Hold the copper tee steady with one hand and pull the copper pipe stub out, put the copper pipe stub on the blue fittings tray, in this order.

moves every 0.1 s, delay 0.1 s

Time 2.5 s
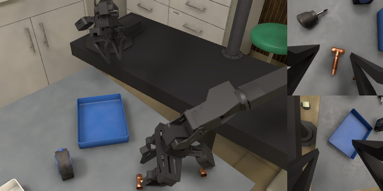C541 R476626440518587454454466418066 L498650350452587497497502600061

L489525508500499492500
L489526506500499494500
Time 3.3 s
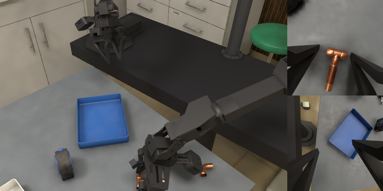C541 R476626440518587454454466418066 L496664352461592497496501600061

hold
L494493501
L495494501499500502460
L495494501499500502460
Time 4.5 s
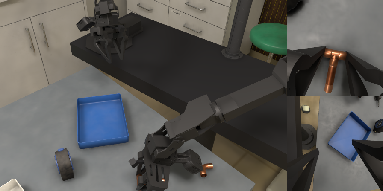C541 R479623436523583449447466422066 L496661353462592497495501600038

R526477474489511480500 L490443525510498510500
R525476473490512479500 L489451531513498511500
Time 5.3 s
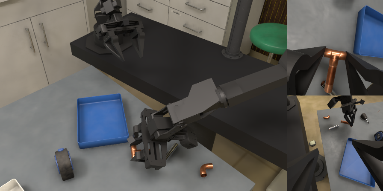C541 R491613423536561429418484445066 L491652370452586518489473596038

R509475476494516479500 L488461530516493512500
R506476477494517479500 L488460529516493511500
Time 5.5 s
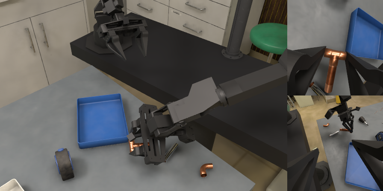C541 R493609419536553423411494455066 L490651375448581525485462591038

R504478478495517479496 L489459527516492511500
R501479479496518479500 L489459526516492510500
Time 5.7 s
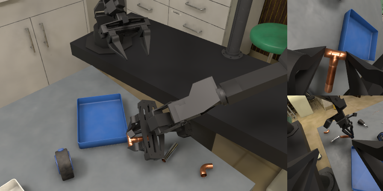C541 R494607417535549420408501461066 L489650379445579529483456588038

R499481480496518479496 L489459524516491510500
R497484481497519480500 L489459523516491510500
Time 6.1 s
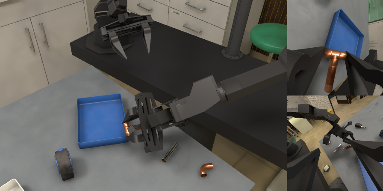C541 R493604411527540412405524482061 L486647386438570537477439576038

R496494487501519481496 L491458519515490509500
R494496489502519481500 L492458517516489508500
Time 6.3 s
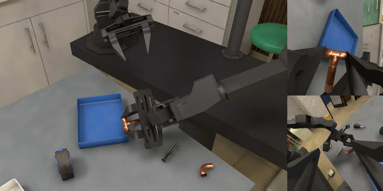C541 R493604409523538411406531489057 L486646389436567538475435572038

R493498491503519482497 L492459516515489508500
R492501493504520482500 L493459514515489507500
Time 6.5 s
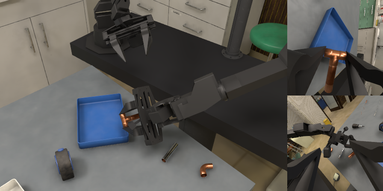C541 R492604408518538409408540499054 L485644391433563539471429564038

R492504494505521482500 L493459513515488507500
R493507496506521482500 L495460511514488507500
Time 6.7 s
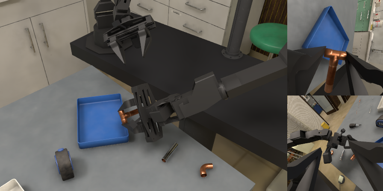C541 R490606407510540409414550512054 L484643393429558540468423555038

R494510499507520483496 L495462509514489506500
R496513501507520484500 L496463507512490506500
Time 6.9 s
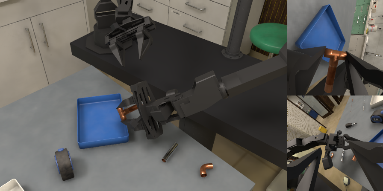C541 R489607407505542409419555521050 L483642395427556540465420549038

R497515503508520484500 L497464505510492505500
R500518505509520485500 L497465504507493506500
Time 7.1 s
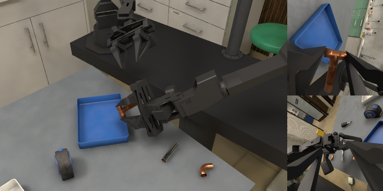C541 R488611407499546411427561532050 L483641395425553539463417542038

R502520507510519485500 L497465503506495506500
R505521509510518487500
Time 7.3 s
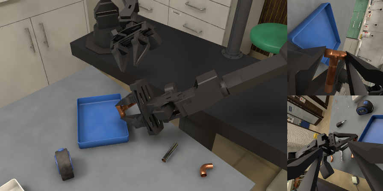C541 R488614408494551414436564543050 L483641396424552539461416537038

R509521510510516488500 L498467502
R511518508508512491500
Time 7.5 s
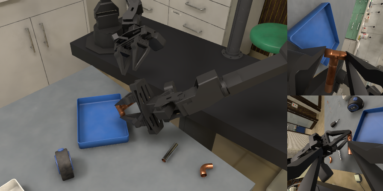C541 R488620411488559420447565555050 L482640396423551539461415535038

R513514506506509493500
R510508502
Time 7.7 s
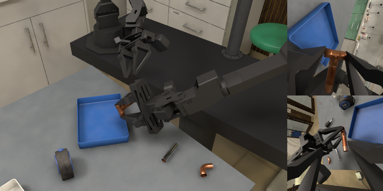C541 R490622412487562423452564560050 L482640396423551539461415534038

hold
R504497498500501499500
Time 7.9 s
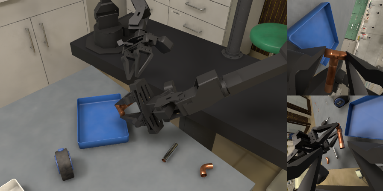C541 R491625413486564425455564563050 L482640396423551539461415534038

hold
hold
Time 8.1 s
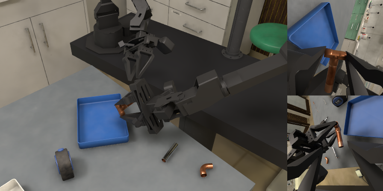C541 R491625413486565425456564563050 L482640396423551539461415534038

R498501496500500499496
R495508493501500498488
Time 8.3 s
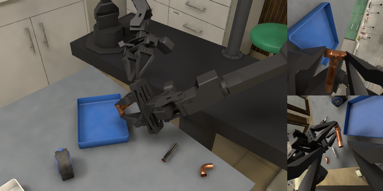C541 R491625413486565425456563563050 L482640396423551539461415534038

R493513485501500495500
R495517479500499494500
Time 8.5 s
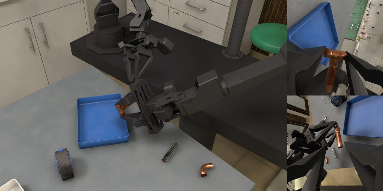C541 R490627412486566426456563564038 L482640396423551539461415534038

R498518476499499493500
R503517477
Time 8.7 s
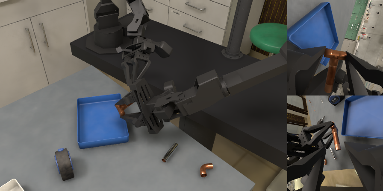C541 R489632409489567427458564565038 L482640396423551539461415534038

R506514480
R508510484
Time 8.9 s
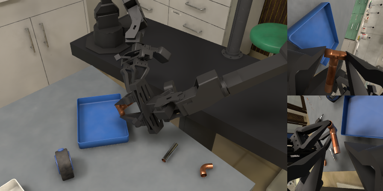C541 R490634406490567427460565565038 L482640396423551539461415534038

R507504489
R505499492
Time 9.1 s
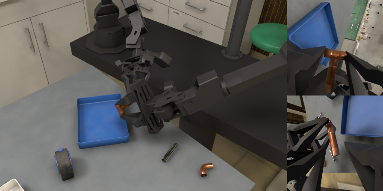C541 R490637405490567427460565565038 L482640396423551539461415534038

R504496494498499499500
hold
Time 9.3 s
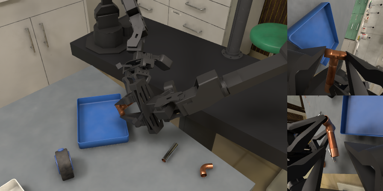C541 R491638404490567427460565565038 L482640396423551539461415534038

R503493496
hold
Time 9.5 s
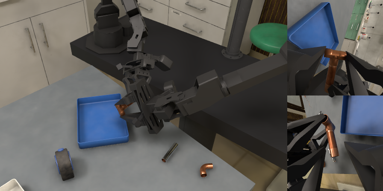C541 R491638404491567427460565565038 L482640396423551539461415534038

R501491495499500499500
R500490494500500499462
hold
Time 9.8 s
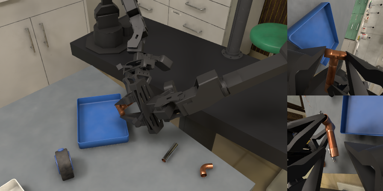C541 R491638404491568427460565565038 L482640396423551539461415534038

hold
hold
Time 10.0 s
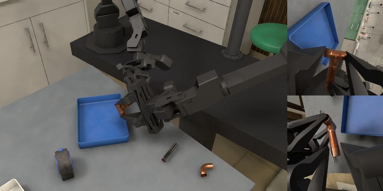C541 R491638404492569428460564565014 L482640396423551539461415534038

R500492496 L499469500500499505500
R505492497498499499500 L498468495500498505500
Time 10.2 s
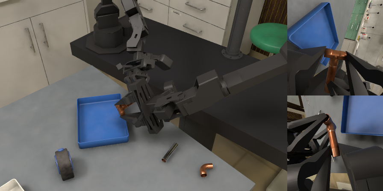C541 R491638404492569428460564565014 L482640396423551539461415534038

R511491499498498499500 L496468489500497506500
R516487503497497499500 L496468485499496506500
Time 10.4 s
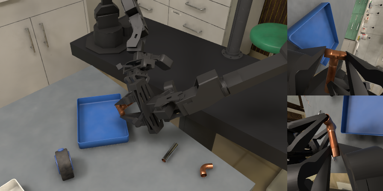C541 R491637404492569428460564565014 L483640396423551538460415534038

R521484507497496498500 L495468481499495506500
R526482510497495498500 L495468480
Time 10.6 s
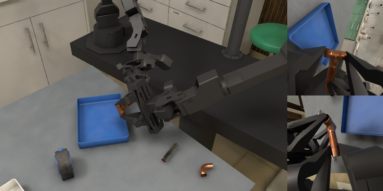C541 R492637404492569428460564565014 L482640396423551538461415534038

R528481513
R521479512496497498500 L497468493500498506500
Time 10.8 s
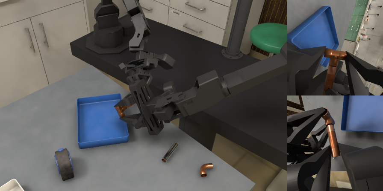C541 R496638405494569428458564565014 L482640393422551536460415534038

R515477511 L498468502500500506500
R512477509 L498468505
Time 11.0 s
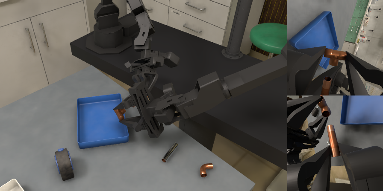C541 R500637408495569428457564564014 L482640392422551535459415533038

R510478508496500498500 L499468507500501506500
L499468507
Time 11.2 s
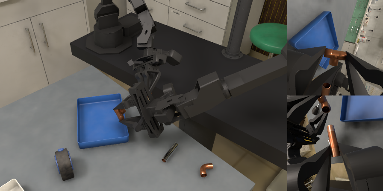C541 R501637409495569428457564564014 L482640392422551535460415534038

hold
hold
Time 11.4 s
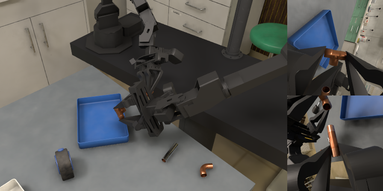C541 R502636410496569428457564564014 L482640393422551536460415534038

hold
R496482501497499500500 L498478500497502504500
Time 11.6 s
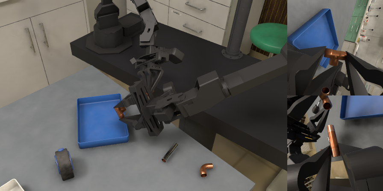C541 R502636410495569428457564564014 L482640393422551536460415534038

R490484502497498502500 L497487498494504503500
R484485503497496505500 L498491496490507502500
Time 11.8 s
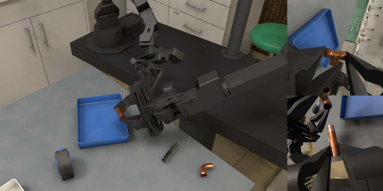C541 R501637410495569428455563564014 L482640393423553536461416538038

R479486503496494508500 L498493495488510502500
R477486503495491511500 L500497491486512501500
